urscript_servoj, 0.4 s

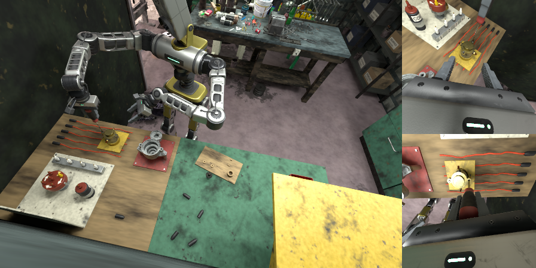R joints 103 32 -100 72 -79 90 9, 545 -198 234, 1 0 -100, 50 -87 1, 29. L joints 81 29 -88 121 -139 57 56, 439 -58 216, 53 -58 -62, -73 -68 0, 62. Torso joints 475. Base. Camera 835 490 996, -52 -19 -83, -47 88 9
servoj([1.7981, 0.5551, -1.7450, 1.2480, -1.3783, 1.5794, 0.1554]) # right
rq_move(188) # right
servoj([1.4066, 0.5129, -1.5287, 2.1153, -2.4221, 1.0017, 0.9775]) # left
rq_move(111) # left
set_torso([0.475])
set_base([0.000, 0.000, 0.0000])

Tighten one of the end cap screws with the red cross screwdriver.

servoj([1.8004, 0.5517, -1.7565, 1.2448, -1.3723, 1.5732, 0.4570]) # right
rq_move(255) # right
servoj([1.4068, 0.5124, -1.5288, 2.1137, -2.4211, 1.0010, 0.9766]) # left
set_base([0.000, 0.000, -0.0003])
